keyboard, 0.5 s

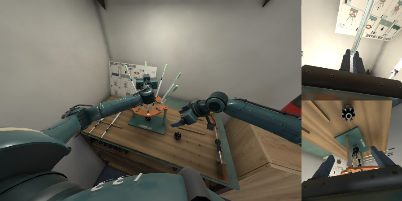R 140 407 342, -47 82 33, -56 1 -83, 96. L -27 278 564, -6 3 100, -100 0 -6, 9. Base. Head 19 40. Camera 1342, 0 64 77, 100 0 0

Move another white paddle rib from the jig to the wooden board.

L> r12 w2 x9
